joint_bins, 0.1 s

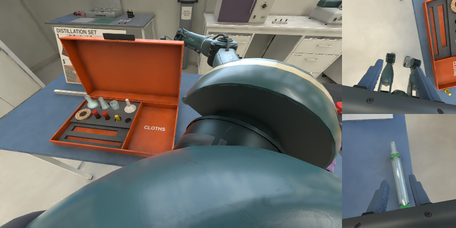R joints 75 70 -78 41 -67 64 109, 527 -643 66, 49 15 -86, 54 -83 16, 39. L joints 126 34 -89 109 -60 99 -103, 360 104 313, 9 1 -100, 0 -100 -1, 60. Torso joints 378. Base. Head -55 50. Camera 74 -63 451, 37 -53 -77, -82 -57 0

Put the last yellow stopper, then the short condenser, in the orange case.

124 124 128 123 130 125 126 84 128 128 128 128 128 128 128 140 128 128 128 128 128 128
